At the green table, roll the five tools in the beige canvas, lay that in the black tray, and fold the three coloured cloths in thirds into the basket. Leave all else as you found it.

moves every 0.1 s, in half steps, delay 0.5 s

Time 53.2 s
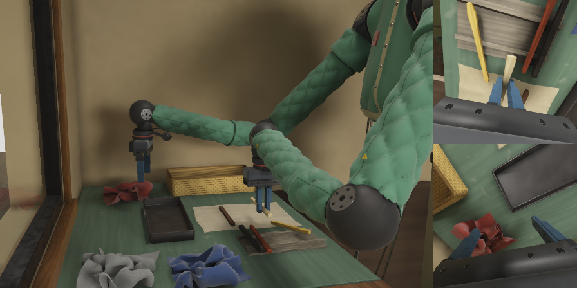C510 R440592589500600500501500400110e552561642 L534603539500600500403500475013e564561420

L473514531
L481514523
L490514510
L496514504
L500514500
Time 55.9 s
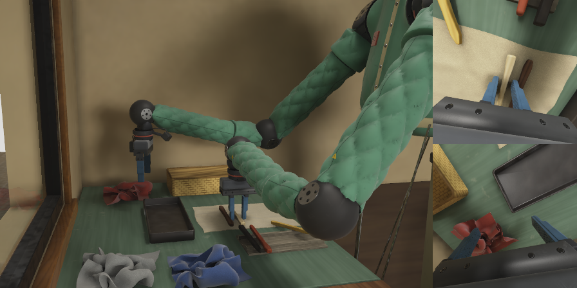C510 R440592589500600500501500400110e552561642 L519617556500600499403500476019e558565437

L502492498
L502484498
L500476498
L500474498
L502478500e486490501
hold
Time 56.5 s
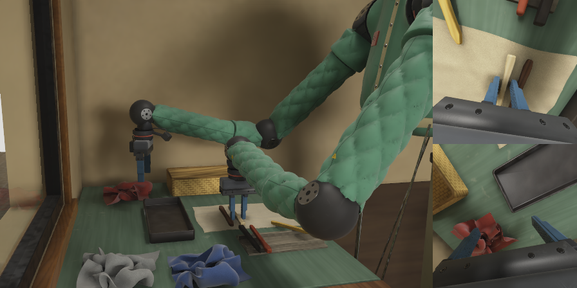C510 R440592589500600500501500400110e552561642 L519616556500600499403500476019e558565437

hold
L502498498
hold
L502490496
L502478492
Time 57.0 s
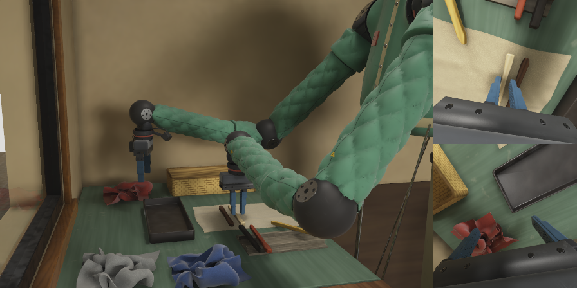C510 R440592589500600500501500400110e552561642 L519612556500600499403500476019e556563437

L503470486
L503472480
L505478472
L506484462
L508486446
L509490432
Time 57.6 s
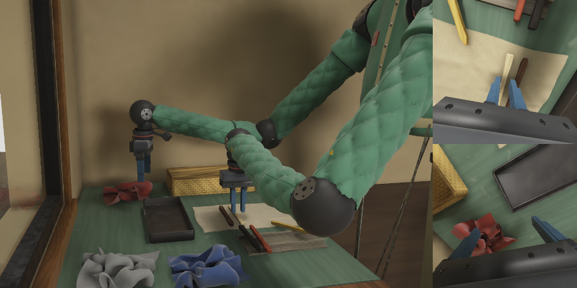C510 R440592589500600500501500400110e552561642 L519609555500600499403500476019e555562435

L509492424500500500503
L510492419
L511492423
L509494432
L507498444
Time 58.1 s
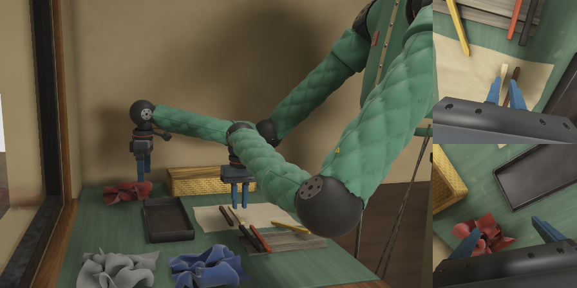C510 R440592589500600500501500400110e552561642 L520604545500600499403500476019e559559424

L506500452
L508502458
L506504462
L506508466
L507510470
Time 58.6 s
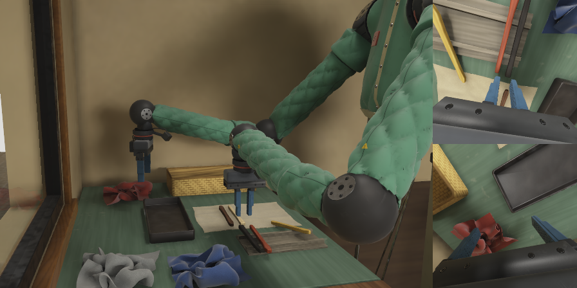C510 R440592589500600500501500400110e552561642 L522603526500600500403500476022e566554407

L505512474502502500500
L505514480
L505512484
L504506494
hold
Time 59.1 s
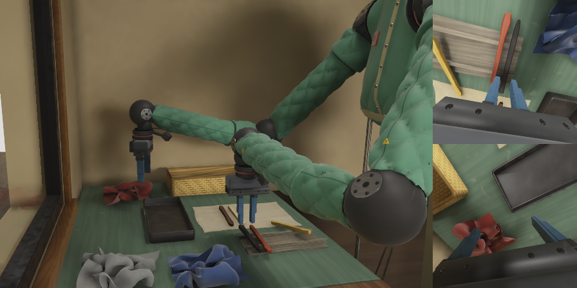C510 R440592589500600500501500400110e552561642 L523605515500600499403500476022e572550399

hold
hold
hold
hold
L502496504
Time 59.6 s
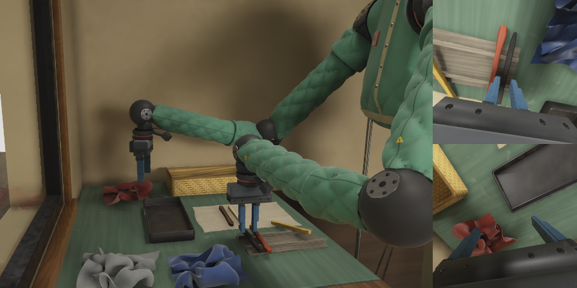C510 R440592588500600500501500400110e552561642 L524608511500600501403500477022e574549396

hold
L502498504
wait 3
L500502500500498500500
L500506500
L500508500
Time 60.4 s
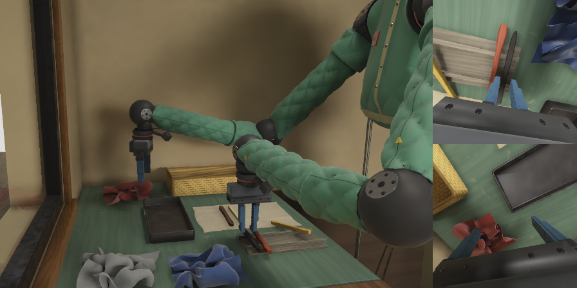C510 R440592588500600500501500400110e552561642 L524608512500600500403500477022e574550396

L500508500
L500508500
L502508502
L502506502
L502506502
L502506500
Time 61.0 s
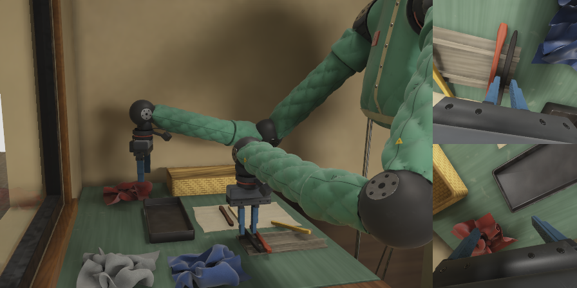C510 R440592588500600500501500400110e552561642 L523610512500600501403500476022e574550396

L502504500
hold
hold
hold
L502498502498500500496
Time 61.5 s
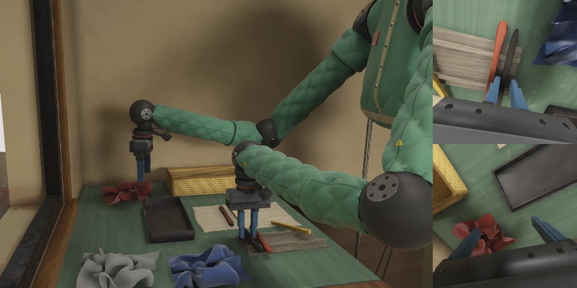C510 R440592589500600500501500400110e552561642 L524613512500600500403500476022e575551397

L504498502
L504496502500500500496
L504496500500500500496
hold
L502498502500500502496
L500498502500500502496
hold
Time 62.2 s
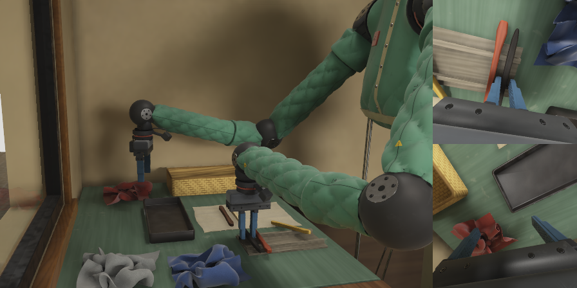C510 R440592588500600500501500400110e552561642 L524613512500600500403500476018e575551397

L502498502500500500497
hold
L502498500500500500497
L502498500
hold
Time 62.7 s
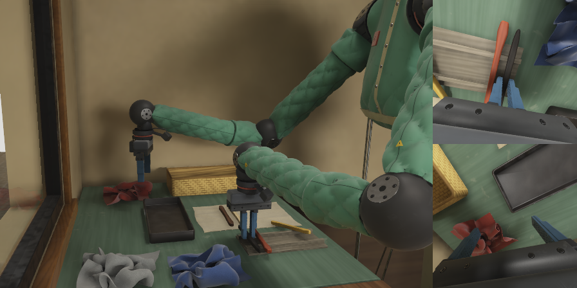C510 R440592588500600500501500400110e552561642 L524613512500600500403500476012e575551397

L502496502
L502486502
L502476502
L502474502
L502476504
L500478506
L500482508
L499486516
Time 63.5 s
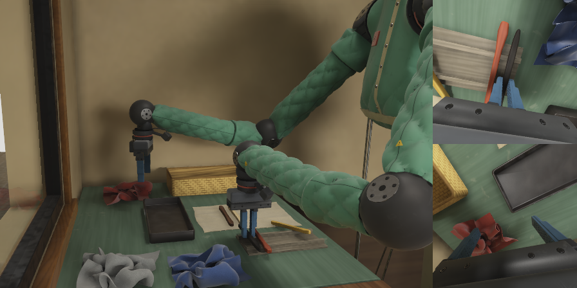C510 R440592588500600500501500400110e552561642 L524611512500600500403500476012e575551397

L497488528
L492490546
L489490563
L487490575
L486492581e451520574
